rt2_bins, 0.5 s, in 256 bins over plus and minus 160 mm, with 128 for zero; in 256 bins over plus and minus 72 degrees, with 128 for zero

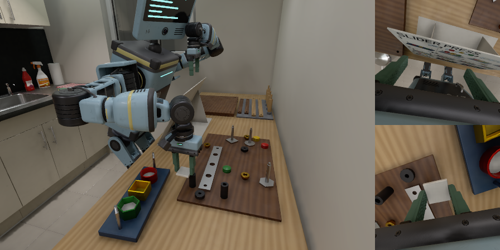R 403 -492 83, 0 1 -100, -100 9 0, 43. L 289 76 312, 0 0 -100, 0 -100 0, 110. Base. Camera 583 -1018 478, -28 88 -39, 96 29 -3

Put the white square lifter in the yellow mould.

0 50 81 124 129 128 142 164 128 128 128 128 128 128 0 128 128 128
